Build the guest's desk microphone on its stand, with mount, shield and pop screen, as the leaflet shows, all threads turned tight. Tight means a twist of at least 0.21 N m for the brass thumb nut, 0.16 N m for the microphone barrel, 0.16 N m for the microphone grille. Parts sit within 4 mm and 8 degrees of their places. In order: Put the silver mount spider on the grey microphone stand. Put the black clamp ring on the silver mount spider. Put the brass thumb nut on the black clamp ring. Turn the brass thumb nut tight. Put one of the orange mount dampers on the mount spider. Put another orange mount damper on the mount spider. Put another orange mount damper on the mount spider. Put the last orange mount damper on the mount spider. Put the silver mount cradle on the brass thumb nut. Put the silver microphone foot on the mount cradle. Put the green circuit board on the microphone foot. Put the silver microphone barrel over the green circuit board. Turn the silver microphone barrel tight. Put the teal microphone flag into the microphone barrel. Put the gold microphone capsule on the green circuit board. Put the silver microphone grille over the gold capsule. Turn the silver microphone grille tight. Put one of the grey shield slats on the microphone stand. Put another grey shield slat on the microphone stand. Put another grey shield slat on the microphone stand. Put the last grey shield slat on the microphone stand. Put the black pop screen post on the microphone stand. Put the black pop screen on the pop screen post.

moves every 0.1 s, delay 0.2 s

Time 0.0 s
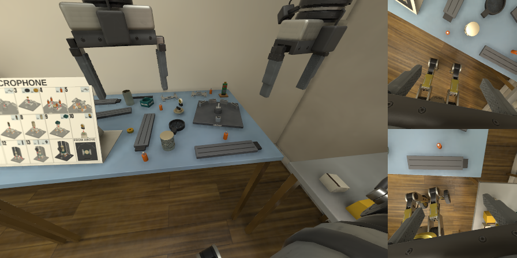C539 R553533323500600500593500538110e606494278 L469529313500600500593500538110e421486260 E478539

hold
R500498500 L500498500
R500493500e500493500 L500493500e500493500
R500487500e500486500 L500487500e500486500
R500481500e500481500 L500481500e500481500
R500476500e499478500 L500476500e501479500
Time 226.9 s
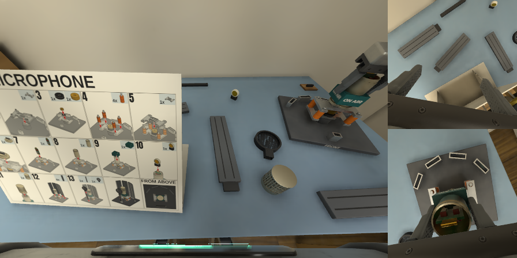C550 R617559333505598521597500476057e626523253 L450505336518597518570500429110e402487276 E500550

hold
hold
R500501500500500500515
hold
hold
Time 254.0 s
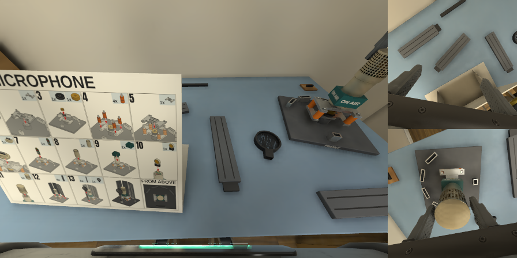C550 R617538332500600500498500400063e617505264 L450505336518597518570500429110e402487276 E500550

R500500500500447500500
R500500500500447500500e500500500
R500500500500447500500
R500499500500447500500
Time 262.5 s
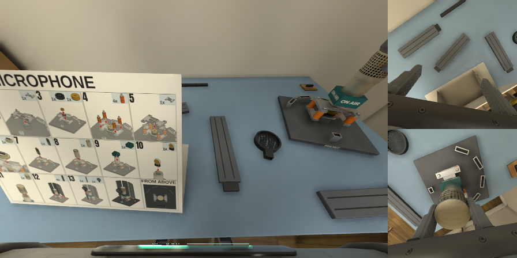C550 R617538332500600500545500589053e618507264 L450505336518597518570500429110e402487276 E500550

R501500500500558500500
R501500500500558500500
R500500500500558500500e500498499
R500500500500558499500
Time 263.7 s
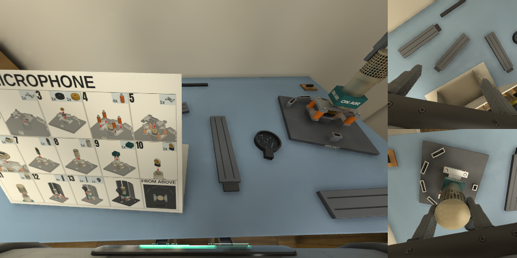C550 R617538332500600500511500401053e617505263 L450505336518597518570500429110e402487276 E500550

hold
hold
R500500500499500500510
hold
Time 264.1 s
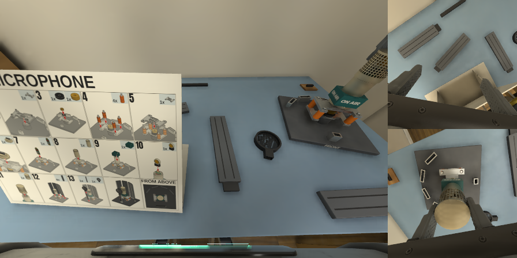C550 R617538332500600500491500400053e617504263 L450505336518597518570500429110e402487276 E500550

hold
hold
R500500500500495500500
R500500500500483500500
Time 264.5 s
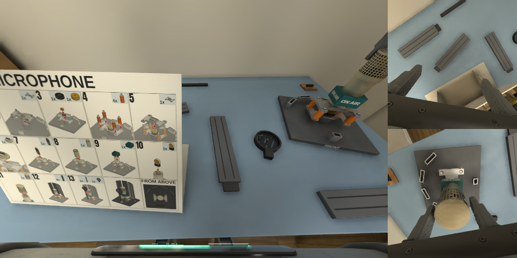C550 R617538332500600500491500400063e617504263 L450505336518597518570500429110e402487276 E500550

R500500500500469500500
R500500500500455500500
R500500500500446500500e500499499
R500501500500442500500
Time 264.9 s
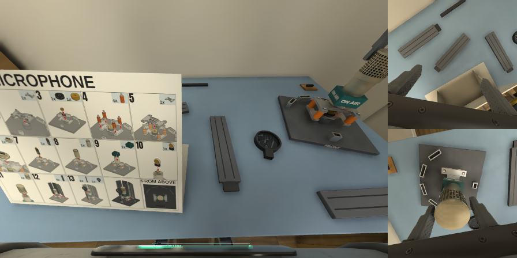C550 R617538332500600500516500401063e617505264 L450505336518597518570500429110e402487276 E500550

R500500500500442500500
R500500500500442500500
R500500500500442500500e500501500
R500500500500442500500
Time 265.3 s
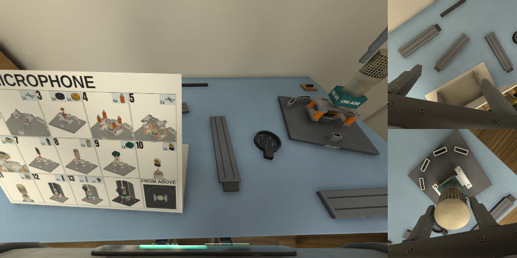C550 R617538332500600500584500446063e617506264 L450505336518597518570500429110e402487276 E500550

R500499500500442500500
R500500500500443500500e500499500
R500501500500443500500
R499500500500442500500
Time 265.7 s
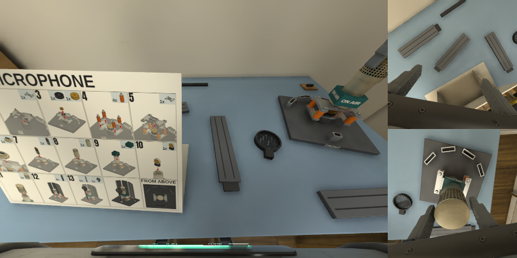C550 R617538332500600500595500530063e618506264 L450504336518597518570500429110e402487276 E500550

R500500500500442500500
R500500500500442500500e500500501
R500500500500442500500
R500500500500442500500
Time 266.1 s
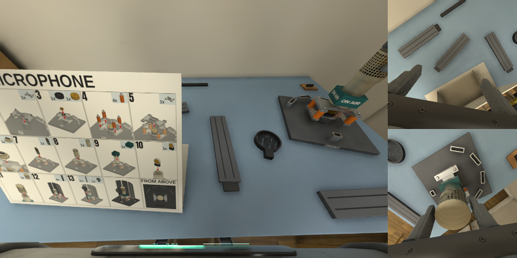C550 R617538332500600500538500592063e618507264 L450504336518597518570500429110e402487276 E500550

R501500500500447500500
R500500500500457500500e500499500
R500500500500470500486
R500500500500485500500
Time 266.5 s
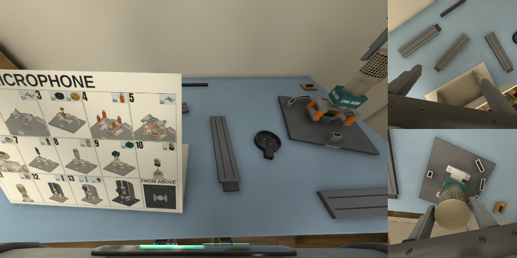C550 R617538332499600500456500590063e618508264 L450505336518597518570500429110e402487276 E500550

R500500500
hold
R500500500500505500500
R500500500500517500500
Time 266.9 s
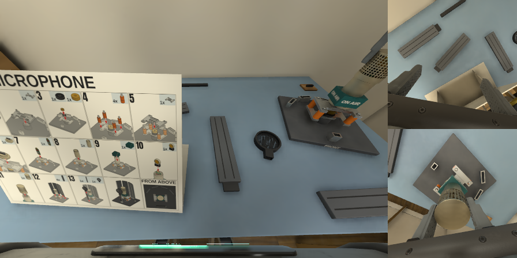C550 R617538332499600500433500574053e618508264 L450505336518597518570500429110e402487276 E500550

R500500500500532500500
R500500500500546500500
R500500500500554500500e500498498
R500500500500557499500
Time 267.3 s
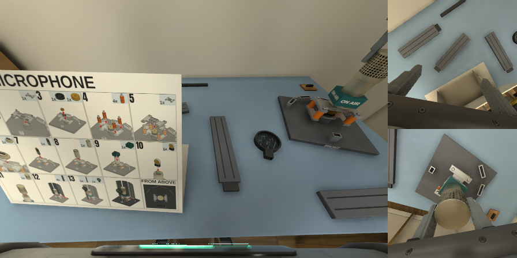C550 R617538332500600500454500589053e618508264 L450505336518597518570500429110e402487276 E500550

R500500500500558499500
R500500500500558500500e499497498
R501500500500558500500
R500500500500558500500
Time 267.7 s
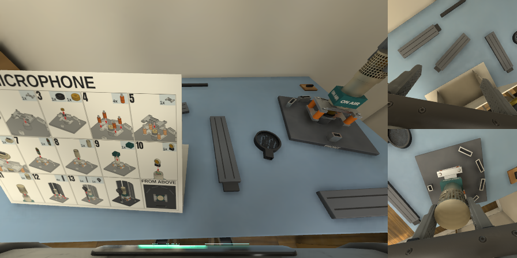C550 R617538332500600500536500593053e618508264 L450505336518597518570500429110e402487276 E500550

R500500500500558499500e500497499
R500500500500558499500
R500500500500558500500
R501500500500558500500e499498499
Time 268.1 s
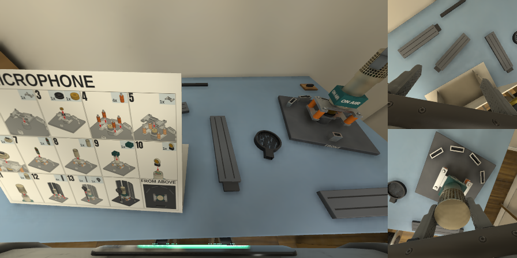C550 R617538332500600500594500533053e618506264 L450504336518597518570500429110e402487276 E500550

R501500500500558500500
R500500500500558499500
R500500500500558499500e500498499
R501500500500558499500
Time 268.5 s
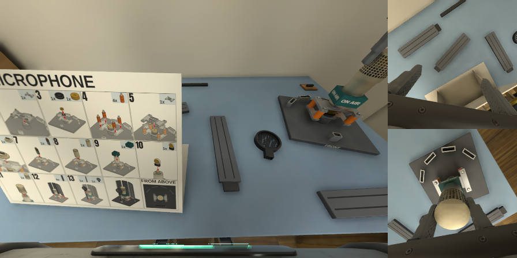C550 R617538332499600500586501448053e617505263 L450505336518597518570500429110e402487276 E500550

R501500500500554500500e499496499
R500500499500544500500
R500500499500530500500
R500500500499515500500
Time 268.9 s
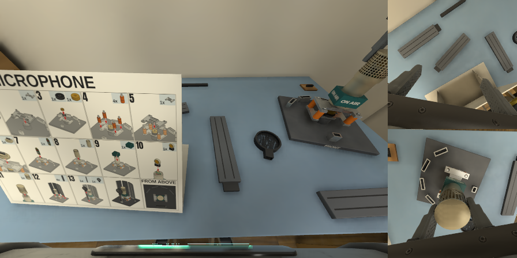C550 R617538332500600500518500402053e617505263 L450505336518597518570500429110e402487276 E500550

R500500500
hold
hold
R500500499500500500510
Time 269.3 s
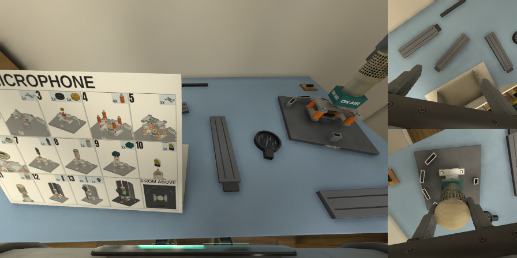C550 R617538332500600500490500401053e617504263 L450505336518597518570500429110e402487276 E500550

hold
hold
hold
R500500500500495500500
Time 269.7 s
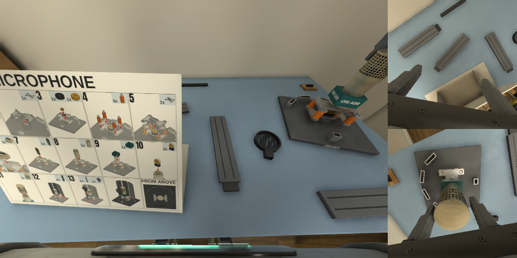C550 R617538332500600500490500401063e617505263 L450505336518597518570500429110e402487276 E500550

R500500500500482500500
R500500500500468500500
R500500501500455500500e499499501
R500500500499446500500
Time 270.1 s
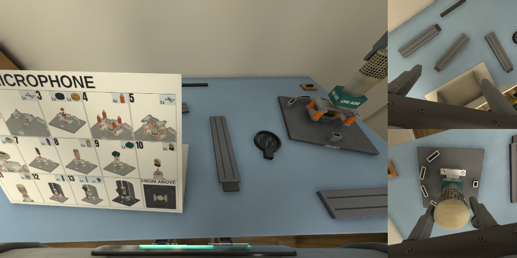C550 R617538332500600500508500400063e617505263 L450505336518597518570500429110e402487276 E500550

R500500500500442500500
R500500500500442500500
R500500500500442500500e500500500
R500500500500442500500
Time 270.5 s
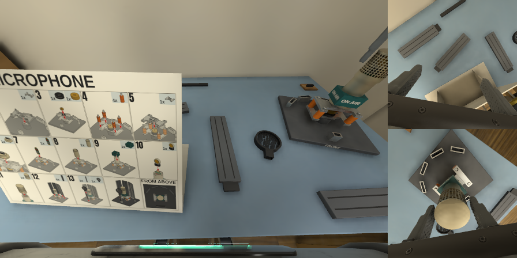C550 R617538332500600500578500437063e617505263 L450504336518597518570500429110e402487276 E500550

R500500500500442500500
R500501500500448500500
R500500500500463500500e500499500
R500500500500476500500
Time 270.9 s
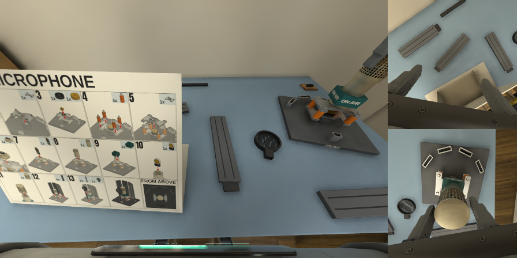C550 R617538332500600500598500518063e618506264 L450504336518597518570500429110e402487276 E500550

R500499500500481500500
R500500500500481500500
R500500500500481500500
R500500500500475499500
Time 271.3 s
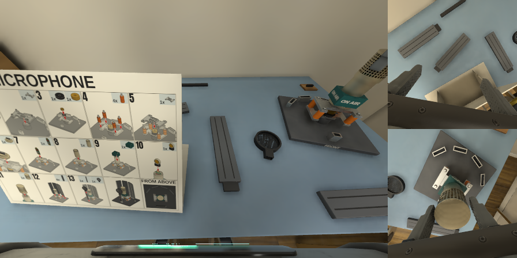C550 R617538332500600500584500554063e618507264 L450505336518597518570500429110e402487276 E500550

R500500500500460499500e500499500
R500500500500448500500
R500500500500443500500
R500501500500442500500
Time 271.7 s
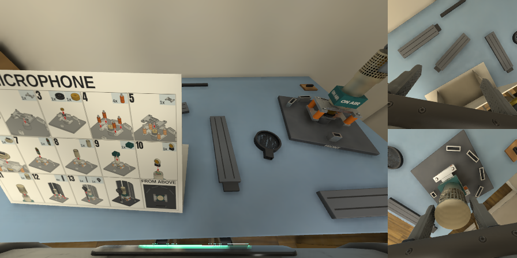C550 R617538332500600500548500588063e618507264 L450505336518597518570500429110e402487276 E500550

R500500500500442500500e500500500
R500500500500446500500
R500500500500456500500
R500500500500470500486
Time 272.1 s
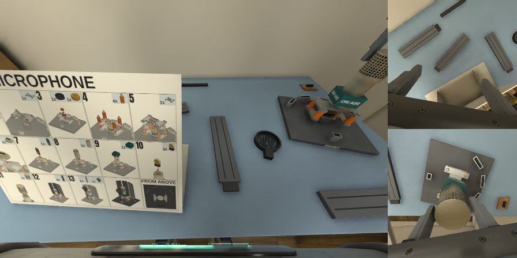C550 R617538332500600500464500593063e618508264 L450505336518597518570500429110e402487276 E500550

R500500500500486500500
R500500500500496500500
hold
R500500500500505500500
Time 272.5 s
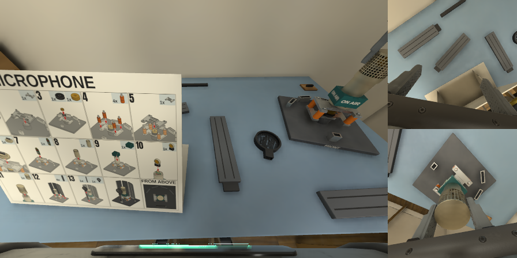C550 R617538332500600500433500574053e618509264 L450505336518597518570500429110e402487276 E500550

R500500500500516500500
R500500500500524500500e499496499
R500500500500523500500
R500500500500519500500
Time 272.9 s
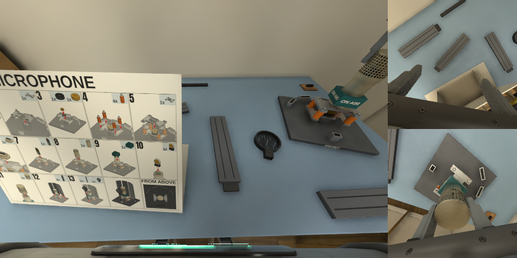C550 R617538332500600500445500583053e618509264 L450505336518597518570500429110e402487276 E500550

R500500500500517500500
R500500500500518500500
R500500500500518500500
R500500500500523500500
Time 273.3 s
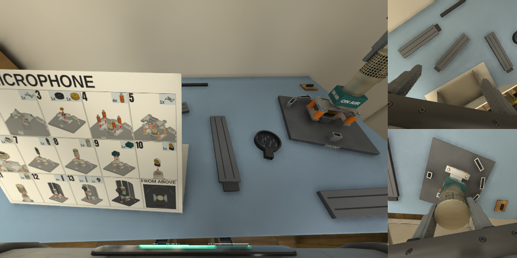C550 R617538332500600500472500596053e618507264 L450504336518597518570500429110e402487276 E500550

R500500500500536500500
R500500500500548500500e500497499
R500500500500553500500
R500500500500553500500
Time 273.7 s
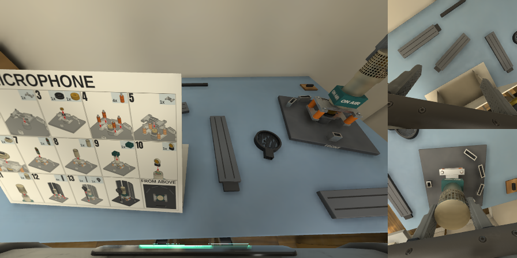C550 R617538332500600500517500599053e618508264 L450505336518597518570500429110e402487276 E500550

R500500500500553500500e499497499
R500500500500553500500
R500500500500553500500
R500500500500548500500
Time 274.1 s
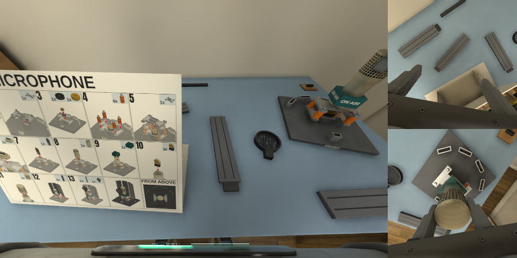C550 R617538332500600501583500556053e618507264 L450505336518597518570500429110e402487276 E500550

R500500500500534500500
R500500500500523500500e499497499
R501500499500518500500
R500500499500517500500
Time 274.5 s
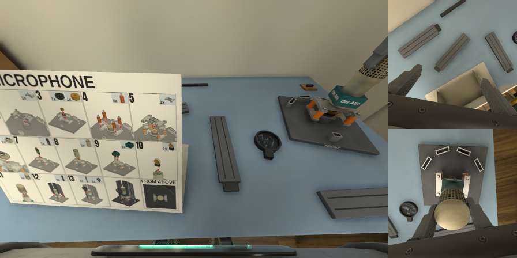C550 R617538332500600500600500498053e618507264 L450505336518597518570500429110e402487276 E500550

R500500500500518500500
R500500500499523500500
R500500500499536500500
R500500500500541500500e499496499
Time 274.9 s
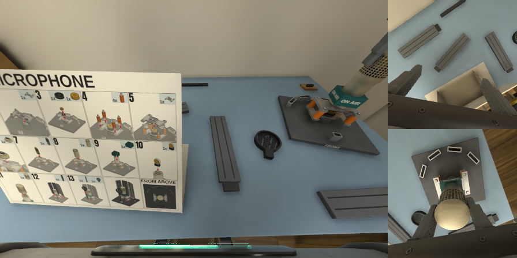C550 R617538332500600501596500470053e618506263 L450504336518597518570500429110e402487276 E500550

R500500500500529500500
R500500499500516500500
R500500500500512500500
R500500500500497500500
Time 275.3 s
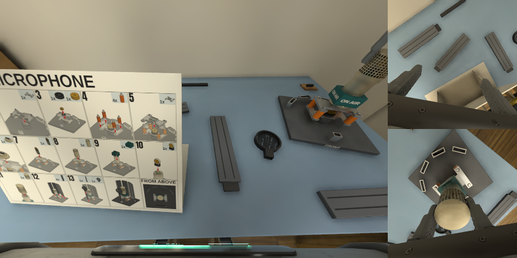C550 R617538332500600500572500431053e617505263 L450504336518597518570500429110e402487276 E500550

hold
hold
hold
hold
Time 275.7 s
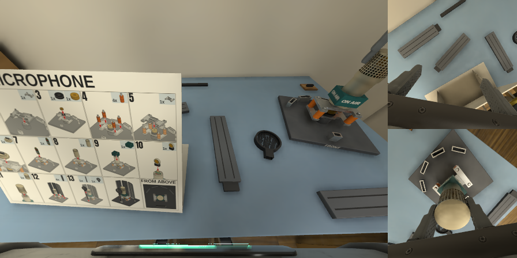C550 R617538332500600500572500431053e617505263 L450504336518597518570500429110e402487276 E500550

R500500500500506500500
R500500500500512500500
R500500500500514500500
R500500500500515500500
R500500500500515500500
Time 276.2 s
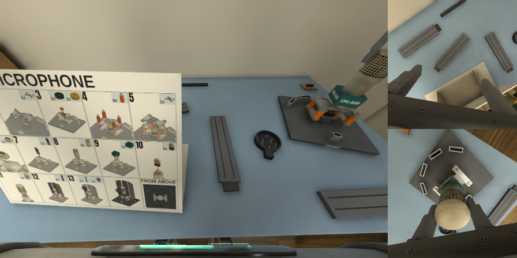C550 R617538332500600500565500424053e617505263 L450504336518597518570500429110e402487276 E500550

R501500500500514500500
R501500500500513500500
R501500500500511500500
R500500500500507500500
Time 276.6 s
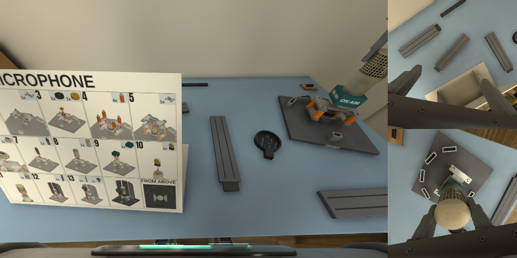C550 R617538332500600500549500413054e618505263 L450504336518597518570500429110e402487276 E500550

hold
hold
R500501500500505500500e499496499
R500501500500509500500
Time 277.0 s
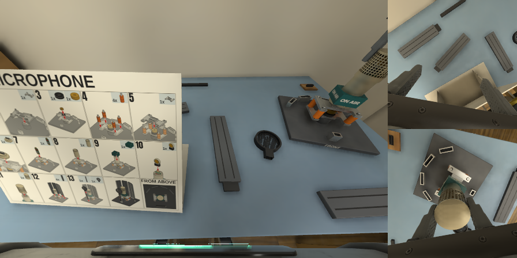C550 R617538332500600500543500410053e617505263 L450504336518597518570500429110e402487276 E500550

R500500500500509500500
R501500500500507500500
hold
hold
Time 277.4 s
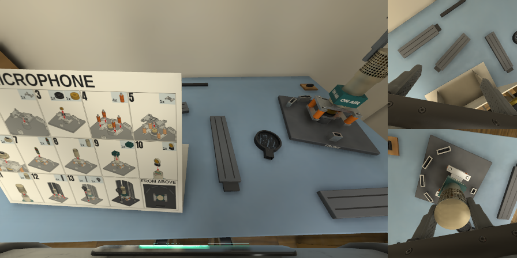C550 R617538332500600500535500406053e617504263 L450504336518597518570500429110e402487276 E500550

R500501500
hold
R500500500499498500500
R500500500499494500500
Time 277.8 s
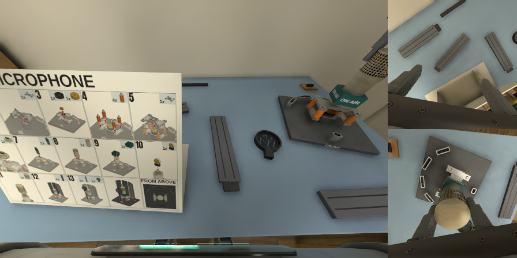C550 R617538332500600501533501406053e617504263 L450504336518597518570500429110e402487276 E500550

R500499500500492500500
R500498500500491500500
R500497499500494500500
R499497498499498500500
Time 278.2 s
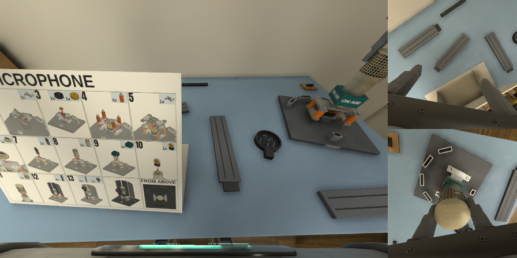C550 R617538332500600500542500409053e617505263 L450504336518597518570500429110e402487276 E500550

hold
R499498498498500500500
R499500498
hold
